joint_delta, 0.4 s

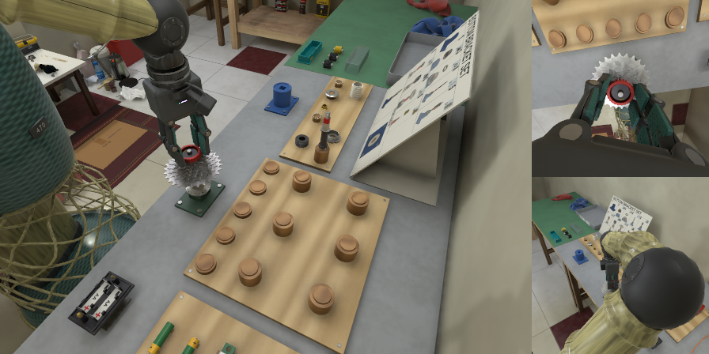R joints 150 25 37 116 -43 -60 -85, 621 -100 141, -1 1 -100, -70 -72 0, 42. Torso joints 468. Camera 838 -535 546, -10 68 -73, 99 14 -1

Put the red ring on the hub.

R564404396501629573901487
